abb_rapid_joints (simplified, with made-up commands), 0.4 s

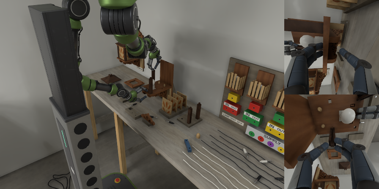R joints -44 49 38 -30 -56 -123, 619 253 1073, 2 10 -100, -100 2 -2, 14, tips 0 -16 145, 12 15 147, -12 14 147. L joints -6 -19 83 -10 -23 14, 492 199 914, 99 0 -14, -14 0 -99, 40, tips 0 29 146, 12 -28 146, -12 -28 146. Torso joints 824. Base. Camera -337 -934 1711, 50 71 -50, 81 -59 -3
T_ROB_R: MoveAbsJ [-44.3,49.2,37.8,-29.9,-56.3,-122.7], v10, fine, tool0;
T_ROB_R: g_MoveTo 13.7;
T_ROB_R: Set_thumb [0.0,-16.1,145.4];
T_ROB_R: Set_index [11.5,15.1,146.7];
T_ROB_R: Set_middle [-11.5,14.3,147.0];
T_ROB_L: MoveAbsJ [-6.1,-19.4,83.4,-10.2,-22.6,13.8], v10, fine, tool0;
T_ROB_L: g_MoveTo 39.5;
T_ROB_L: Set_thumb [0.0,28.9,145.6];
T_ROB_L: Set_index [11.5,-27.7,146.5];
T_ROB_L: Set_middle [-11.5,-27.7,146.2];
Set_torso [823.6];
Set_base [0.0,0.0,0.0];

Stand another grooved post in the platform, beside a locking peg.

T_ROB_R: MoveAbsJ [-44.3,49.7,36.9,-30.0,-56.0,-122.5], v10, fine, tool0;
T_ROB_R: g_MoveTo 0.0;
T_ROB_R: Set_thumb [0.0,-10.6,144.7];
T_ROB_R: Set_index [11.5,10.0,146.1];
T_ROB_R: Set_middle [-11.5,8.6,146.5];
T_ROB_L: MoveAbsJ [-6.0,-19.1,82.5,-9.7,-23.4,13.3], v20, fine, tool0;
T_ROB_L: g_MoveTo 24.5;
T_ROB_L: Set_thumb [0.0,28.9,145.9];
T_ROB_L: Set_index [11.5,-10.4,141.6];
T_ROB_L: Set_middle [-11.5,-9.3,140.7];
Set_base [0.0,0.1,0.0];
